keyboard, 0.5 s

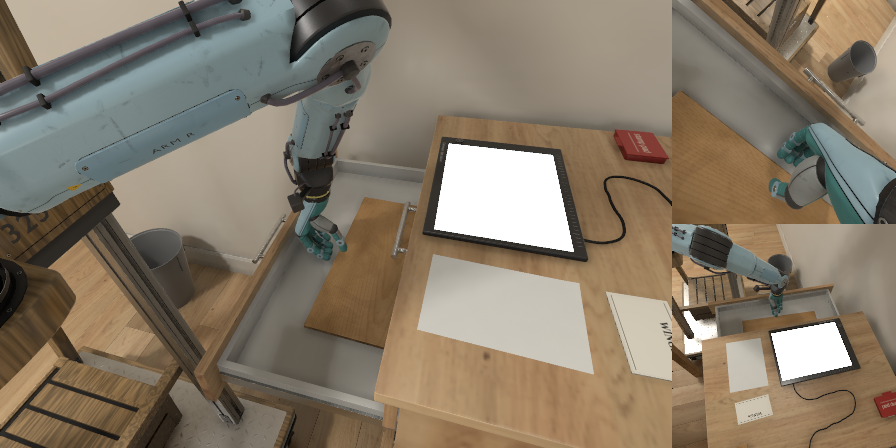R -25 599 617, 60 79 -17, -76 62 21, 31, tips 15 24 124, 21 70 126, 4 70 125, -12 70 122, -27 72 110. Camera 1290, -2 65 76, 100 3 0

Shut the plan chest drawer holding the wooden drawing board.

> a11 r44 w27 k1 e4 l3 x6 thumb 0 0 1 index 1 -2 -1 middle 0 -2 0 ring 0 -2 0 little 0 -2 0
